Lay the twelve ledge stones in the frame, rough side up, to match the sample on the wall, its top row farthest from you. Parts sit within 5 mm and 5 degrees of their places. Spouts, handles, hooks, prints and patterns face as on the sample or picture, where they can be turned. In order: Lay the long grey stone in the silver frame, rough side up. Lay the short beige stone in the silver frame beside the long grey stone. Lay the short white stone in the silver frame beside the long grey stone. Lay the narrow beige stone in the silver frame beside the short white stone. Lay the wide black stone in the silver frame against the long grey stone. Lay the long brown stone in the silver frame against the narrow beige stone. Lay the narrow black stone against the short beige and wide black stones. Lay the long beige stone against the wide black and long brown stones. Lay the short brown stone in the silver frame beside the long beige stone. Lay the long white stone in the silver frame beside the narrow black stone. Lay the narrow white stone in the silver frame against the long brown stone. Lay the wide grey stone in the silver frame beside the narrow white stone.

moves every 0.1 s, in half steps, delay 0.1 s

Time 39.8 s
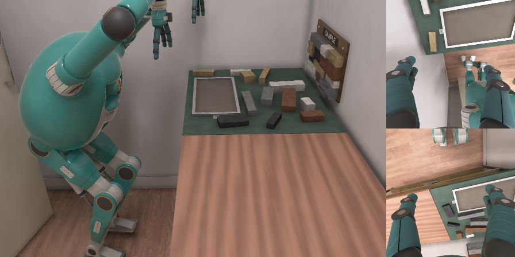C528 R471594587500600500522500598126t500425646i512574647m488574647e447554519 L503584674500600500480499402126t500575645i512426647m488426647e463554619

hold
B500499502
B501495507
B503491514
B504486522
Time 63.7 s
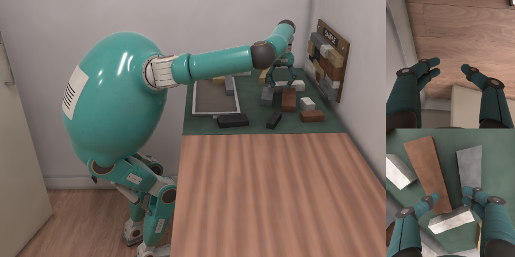C528 R595645611500600501405500532044t500469645i512530647m488530647e556591547 L356802672494600504500504400040t500529646i512472647m488472647e406690648

R574506435500460498500
R569506440500462498500
R559506448498462500500
R545502462500464498500
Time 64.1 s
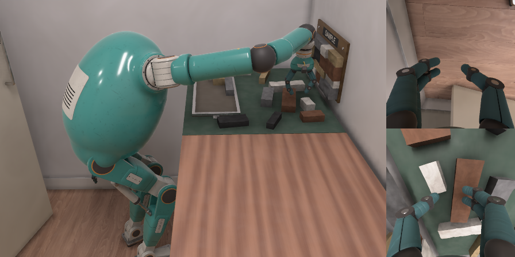C528 R608647599500600501400500507044t500469645i512530647m488530647e556592546 L356802672494600504500504400040t500529646i512472647m488472647e406690648

R531504474500470498500
R516502486500482498500
hold
hold
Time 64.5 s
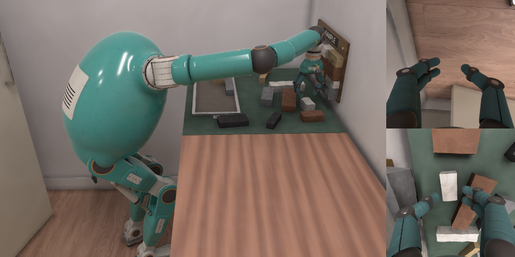C528 R614647594500600501401500489044t500469645i512530647m488530647e556594546 L356802672494600504500504400040t500529646i512472647m488472647e406690648

hold
R500510498499500496500
R501522496499500494500t500501500i500499500m500499500
R501532496499500494500
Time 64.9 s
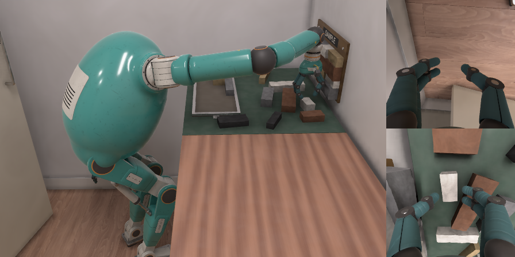C528 R614649594502600500401502489044t500469645i512530647m488530647e556594546 L356802672494600504500504400040t500529646i512472647m488472647e406690648

R500534498t500504500i500495500m500496500
R500526500t500505500i500495500m500495500
R500516502t500505500i500495500m500495500
R500508502t500500501i500495500m500495500
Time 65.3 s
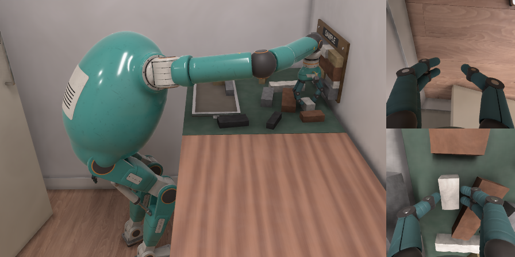C528 R614655593504600500401504489035t500473645i512525647m488525647e556597544 L356802672494600504500504400040t500529646i512472647m488472647e406690648

Rt500499500i500495500m500495500
Rt500505499i500497499m500497499
Rt500516495i500491497m500491497
R500496500t500525491i500485495m500485495
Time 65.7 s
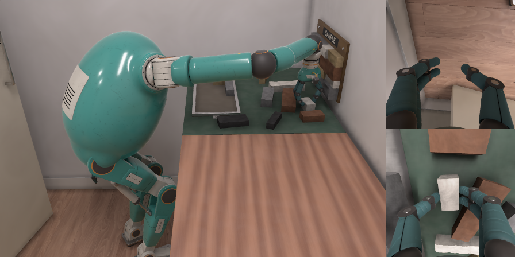C528 R614655593504600500401504489032t500473646i512523647m488523646e556597544 L356802672494600504500504400040t500529646i512472647m488472647e406690648

R500488500t500526490i500482494m500483494
R500474500t500525490i500481494m500481494
R498460500500500500500i500481493m500481493e496478503
R484448504e498472500
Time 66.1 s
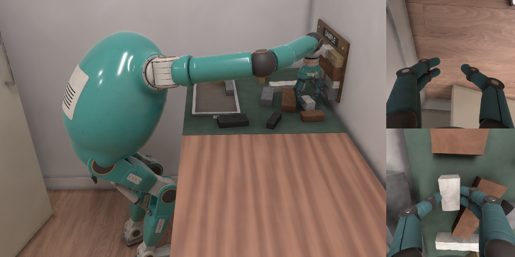C528 R614652593504600500401504489031t500475645i512523647m488523646e556596544 L356802672494600504500504400040t500529646i512472647m488472647e406690648

R469446510500502500500e492470489
R450454517500504500500
R433466523498504502500
R417478529500504502500
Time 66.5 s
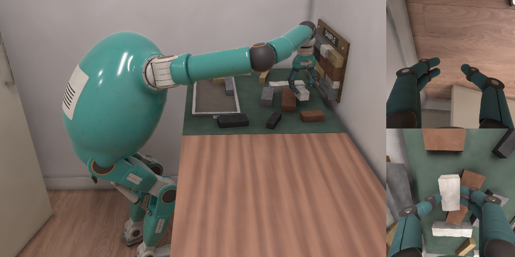C528 R606642596504600500400504491031t500475645i512523647m488523646e554590541 L356802672494600504500504400040t500529646i512472647m488472647e406690648

R408486533500504502500
R403492531500506502500
R402494534501506504500
R402496534501504504500
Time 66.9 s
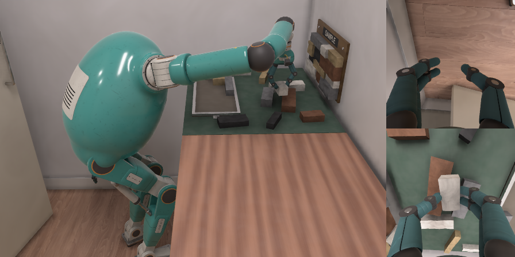C528 R586640603503600500400503494031t500475645i512523647m488523646e553588537 L356802672494600504500504400040t500529646i512472647m488472647e406690648

R404498533500504502500e499488506
R404500533500506502500e499486510
R402502534499506504500e502488518
R404504533499506504500
